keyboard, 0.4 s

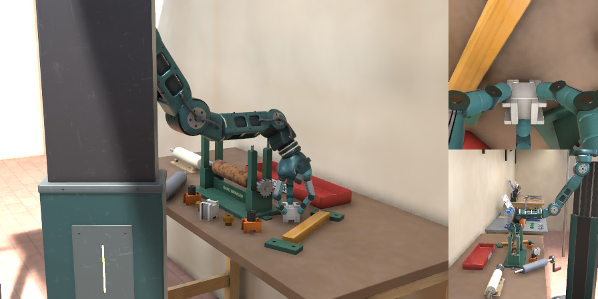R 193 529 1505, 0 100 9, -88 -5 47, 40, tips 0 -26 153, 22 13 153, -29 17 156. Base. Camera 574, 0 24 97, 100 -1 0

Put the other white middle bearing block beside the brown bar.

> z26 thumb 0 -16 -1 index 13 8 1 middle -24 14 3
